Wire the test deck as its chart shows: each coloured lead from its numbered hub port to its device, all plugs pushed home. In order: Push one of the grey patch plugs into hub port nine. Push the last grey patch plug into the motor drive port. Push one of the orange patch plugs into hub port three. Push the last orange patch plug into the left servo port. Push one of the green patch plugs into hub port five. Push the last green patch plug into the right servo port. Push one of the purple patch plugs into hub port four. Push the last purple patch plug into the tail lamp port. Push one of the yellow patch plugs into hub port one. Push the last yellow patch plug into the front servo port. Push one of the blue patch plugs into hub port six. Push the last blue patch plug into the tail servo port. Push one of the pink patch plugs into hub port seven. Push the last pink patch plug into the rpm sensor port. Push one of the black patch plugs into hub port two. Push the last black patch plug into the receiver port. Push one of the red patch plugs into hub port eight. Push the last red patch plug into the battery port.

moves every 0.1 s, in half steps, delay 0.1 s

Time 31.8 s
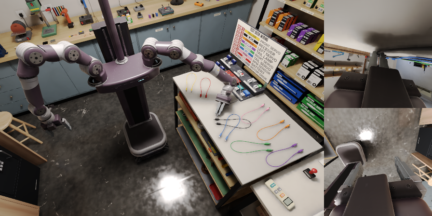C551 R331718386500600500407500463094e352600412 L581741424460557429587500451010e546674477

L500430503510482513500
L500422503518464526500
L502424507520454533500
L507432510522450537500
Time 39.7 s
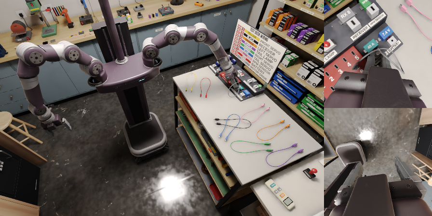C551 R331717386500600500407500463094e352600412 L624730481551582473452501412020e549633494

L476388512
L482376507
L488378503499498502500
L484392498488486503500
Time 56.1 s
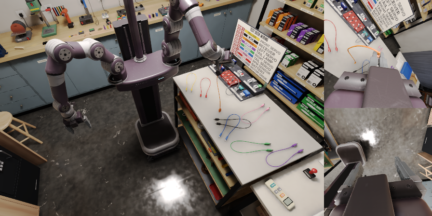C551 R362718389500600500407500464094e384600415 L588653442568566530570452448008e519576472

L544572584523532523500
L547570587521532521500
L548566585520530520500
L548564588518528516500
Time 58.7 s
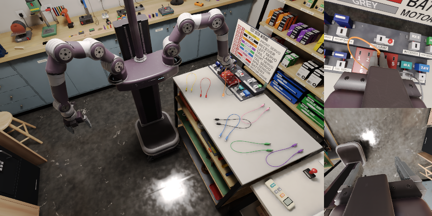C551 R362718389500600500407500464094e384600415 L627727512555580522537501407008e569617497

L498522499497502500500
L499526502
L499526502500500500500
L498522499
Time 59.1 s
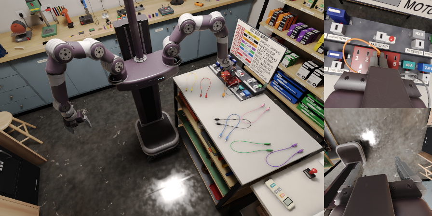C551 R362718389500600500407500464094e384600415 L627732511556580521536500407008e571621497

L498520499
hold
L500512500
L500514500
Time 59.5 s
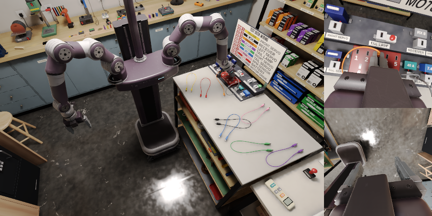C551 R362718389500600500407500464094e384600415 L627733511556580522536500407008e571623496

L500516500
L500518500
L500520500
hold
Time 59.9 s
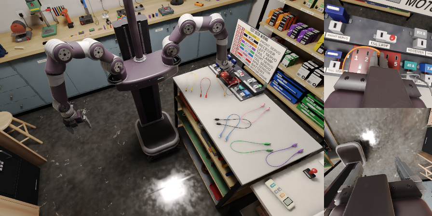C551 R361718389500600500407500464094e384600415 L626733511557579522536500407008e572623496

L500522500
hold
hold
L500516500
L500502500
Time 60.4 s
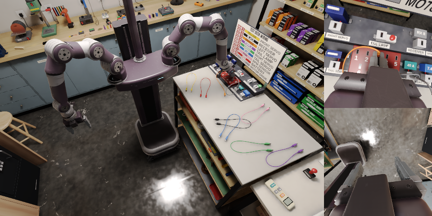C551 R361718389500600500407500464094e384600415 L626733511557579522536500407008e572623496

L500496500
hold
L500500500
hold
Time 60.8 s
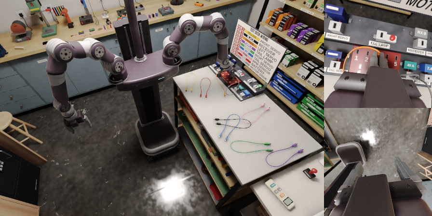C551 R362717389500600500407500464094e384600415 L627733511555581522536500407008e571622497

hold
hold
L500500500500500500510
L500500500500500500508
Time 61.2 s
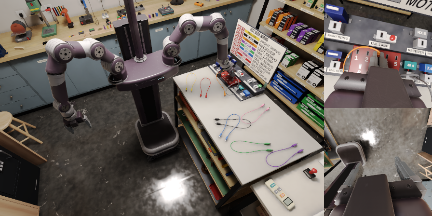C551 R362717389500600500407500464094e384600415 L627733511555580522536500407008e571622497

hold
hold
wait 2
L496490499
L484470495
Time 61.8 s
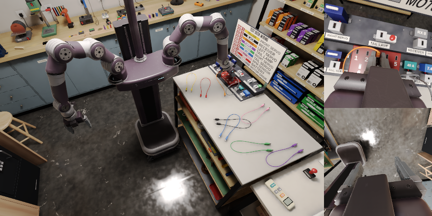C551 R362718389500600500407500464094e384600415 L627733511555580522536500407016e571622497

L470444490
L459418484
L448406475500506503500
L443410466500522513500
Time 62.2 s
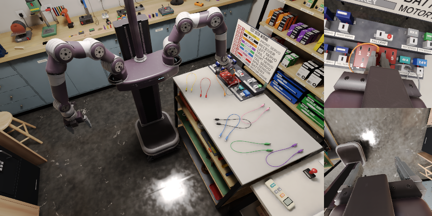C551 R362717389500600500407500464094e384600415 L621722509556580522536500407016e565611495

L445422460501538521500
L449436455502550524500
L454448452502556527500
L457456451502560527500
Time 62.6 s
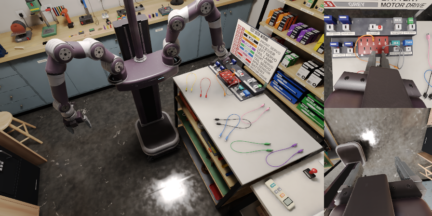C551 R362718389500600500407500464094e384600415 L609705500550586509512504401016e550594494

L458460453502562527500
L454458452502564524500
L455458450501562521500
L457460451501554518500
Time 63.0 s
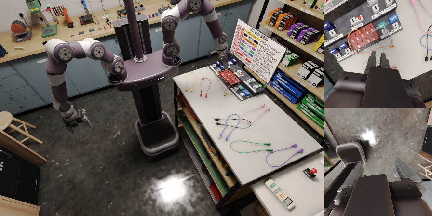C551 R362718389500600500407500464094e384600415 L600696490534594493467505406016e537588493

Re502500501 L463466456499540514500e483476492
Re503500502 L473474466500526510500e492478494
L483484479500516507500
L490494490
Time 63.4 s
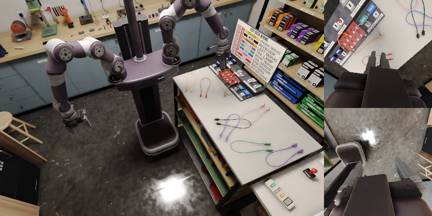C551 R362718389500600500407500464094e384600415 L592688481521597486440501420016e532584492

hold
hold
hold
hold
hold
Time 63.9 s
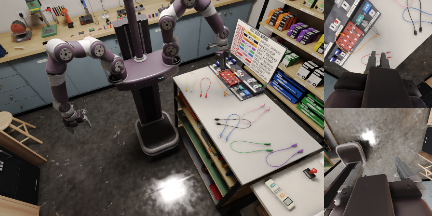C551 R362718389500600500407500464094e384600416 L591688479519597485437500422016e532583491

L502500501
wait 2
L505514496495488506530
L510530493492474514500
L513542490487458523500
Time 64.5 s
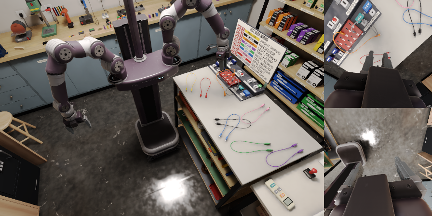C551 R362718389500600500407500464094e384600416 L591690479516597483442496418042e534584491

L513546490484446531500
L513544490484442533500
L510540490482440534500
L510536490482438534500
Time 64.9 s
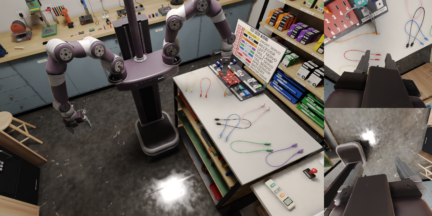C551 R362718389500600500407500464094e384600415 L594700476502597476481477405046e547591491

L509534492482438534500
L510532493482440534500
L510532493482440534500
L509532492483438532500
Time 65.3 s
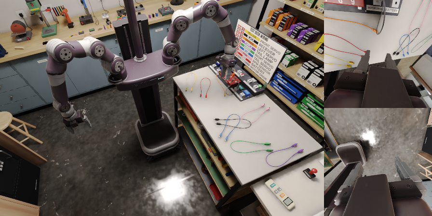C551 R362718389500600500407500464094e384600415 L597707474492592461532465412046e558599494

L509532492483438532500
L509530492482440534500
L509532492482438534500
L509534492483438532500
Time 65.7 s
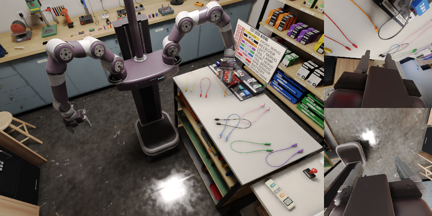C551 R362718389500600500407500464094e384600415 L599714472491583444576469443046e566608499

L510536493483438532500
L510540490482438534500
L510546490483440532500
L508550493485450526500
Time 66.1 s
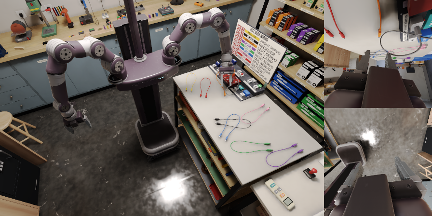C551 R362718389500600500407500464094e384600415 L601723470500573431598487487046e571618504

L506552495489460521500
L504546498494476511500
L500536500
L497520500
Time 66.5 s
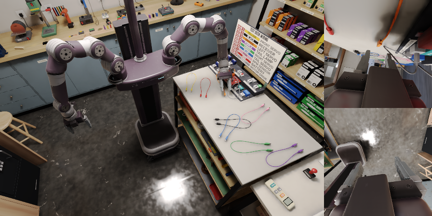C551 R362717389500600500407500464094e384600415 L603733469508568427599501512046e575629506

L500506500
hold
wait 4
L497498500
hold
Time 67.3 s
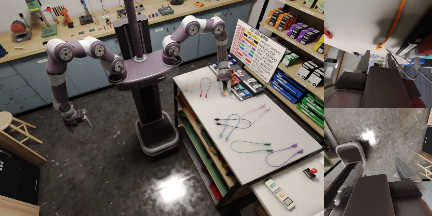C551 R362718389500600500407500464094e384600416 L603735469509568427599500512046e575632506

hold
hold
L501500498500500500481
L504504498
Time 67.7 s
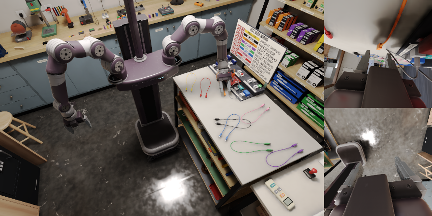C551 R362718389500600500407500464094e384600416 L603735469509568427599500512045e575632506

L504508498
L501510498
L500510500
L499510502
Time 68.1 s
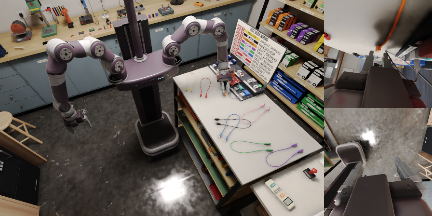C551 R362718389500600500407500464094e384600416 L603737468508568427599500512027e576633506

L499510502
L497510500
L498510499
L500510500
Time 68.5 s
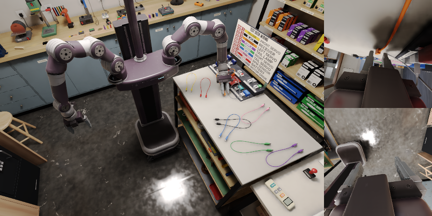C551 R362718389500600500407500464094e384600416 L603740468509568427599500512027e576636506

L500510500
L499510502
L499510502
L500498500
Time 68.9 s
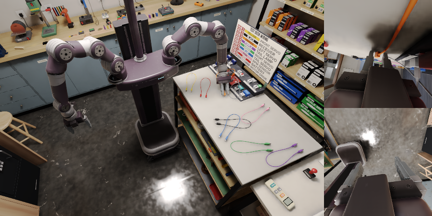C551 R362718389500600500407500464094e384600416 L603742468509568427599500511026e577638506

hold
hold
L499500502
hold
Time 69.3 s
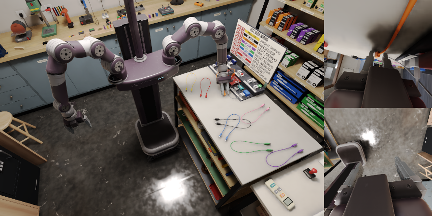C551 R362718389500600500407500464094e384600415 L603742468509568427599500512027e577638506

hold
L499498502500500500473
hold
L500500500
hold
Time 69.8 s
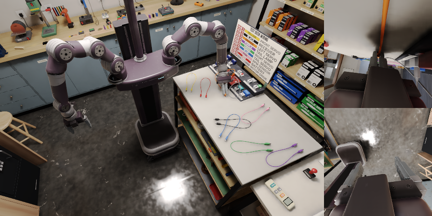C551 R362718389500600500407500464094e384600416 L603742469509568427599500512008e576638506

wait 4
L500498500
L500480500
L500454500
L500424500508506499500
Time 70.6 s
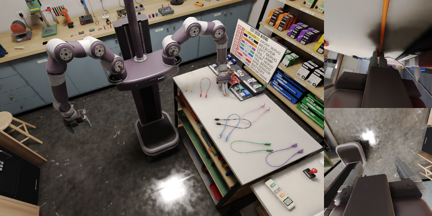C551 R362718389500600500407500464094e384600416 L603740469509568427599500512008e576636506

L499398502517514498500
L501386506524518496500
L501384508529522495500
L504390524536526492500
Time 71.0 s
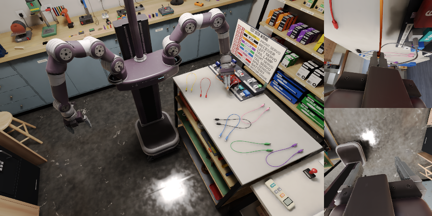C551 R362718389500600500407500464094e384600415 L603721469506576435600496504008e570616502

L509402540537528491500
L515418559540528488500
L519436577542530485500
L522452593543532483500
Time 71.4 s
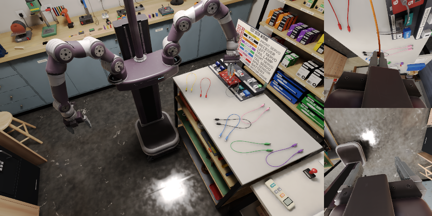C551 R362718389500600500407500464094e384600415 L605699477502590457598490484008e559596498

L524466600545532481500
L525478602546532480500
L525484605546534477500
L525488605545534474500
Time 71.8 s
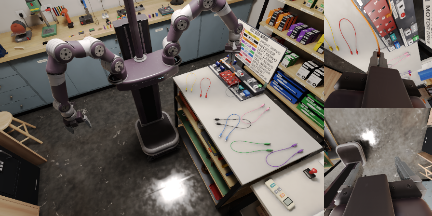C551 R362718389500600500407500464094e384600416 L609692498508599487590487458008e553590499

L527494606544536473500
L525498608539536472500
L525502608538534471500
L525504608535534471500
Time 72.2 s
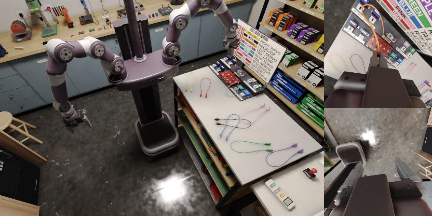C551 R362718389500600500407500464094e384600416 L614690520526596512573488433008e550589502

L527506606532534472500
L527516609528532474500
L525526608524530476500
L521548594521526479500
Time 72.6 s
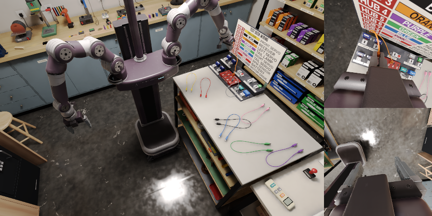C551 R362718389500600500407500464094e384600416 L619693543549584524552494415008e549594511

L514572577517522481500
L508584549513516487500
L501586521
L498574506
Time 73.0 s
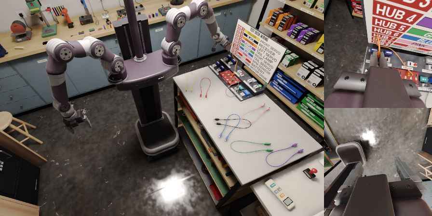C551 R362717389500600500407500464094e384600415 L622707559562574524537499407008e550612521

Re498500499 L499548502e497552500
L497526500501500498500e497530498
hold
hold
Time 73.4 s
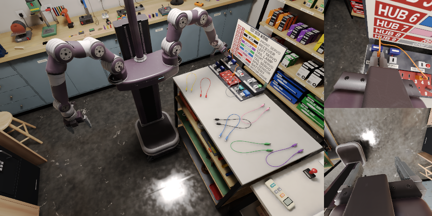C551 R362718389500600500407500464094e384600415 L622719560563573524536500407008e550623522

hold
hold
L499504502
L498510503502498501500
L499516504
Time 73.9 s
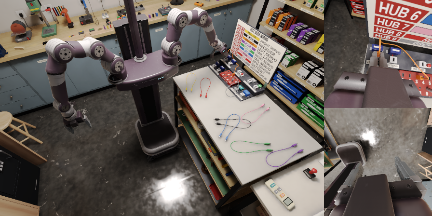C551 R362718389500600500407500464094e384600415 L622719560564573525536500407008e550623522

L499522502
L499524502
L497524500
L498526499
